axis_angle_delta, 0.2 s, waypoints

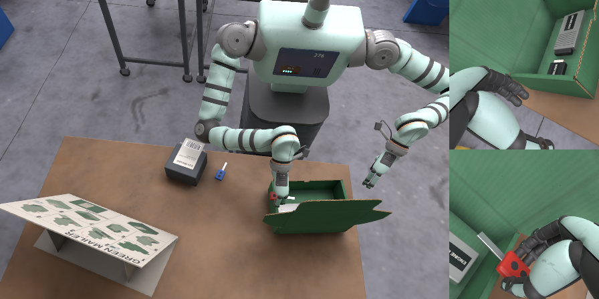R 489 -64 126, -1 -1 -100, 100 1 -1, 23, tips 13 19 104, 18 55 105, 3 55 105. L 398 244 135, 0 0 -100, -87 50 0, 56, tips 13 -5 104, 17 -73 105, 3 -73 105. Base. Camera 867 -256 1023, -52 1 -86, -5 100 4

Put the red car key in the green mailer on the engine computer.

right position: 0.8 5.5 -0.9; rotation: 0.10 -0.05 0.99 3.5; gripper: 0.9; thumb: 0.1 1.4 -0.3; index: -0.1 -0.8 -0.2; middle: 0.0 -0.5 -0.2
left position: 0.0 0.0 0.0; gripper: 5.6; thumb: 0.0 0.0 0.0; index: 0.0 0.0 0.0; middle: 0.0 0.0 0.0
base: 0.0 0.0 0.0
